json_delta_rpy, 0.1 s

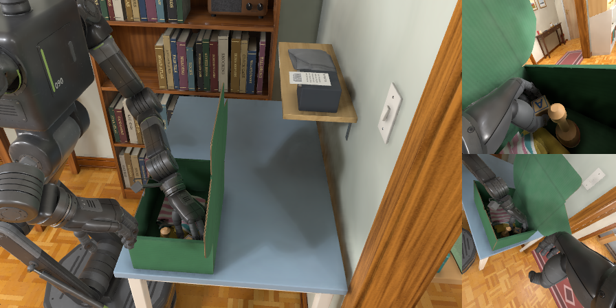R 315 -379 1035, 0 0 -100, 77 64 0, 44, tips 15 17 124, 21 76 125, 4 76 125, -13 77 121, -28 79 110. L 419 -191 812, 11 -37 -92, -83 48 -29, 37, tips 16 -23 124, 21 -74 125, 5 -74 125, -12 -70 122, -28 -71 110. Base. Camera 616 -801 1623, -11 78 -62, 99 15 1

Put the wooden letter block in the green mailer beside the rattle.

{"left": {"position": {"x": -0.3, "y": -0.2, "z": -3.2}, "grip": 0.23}}
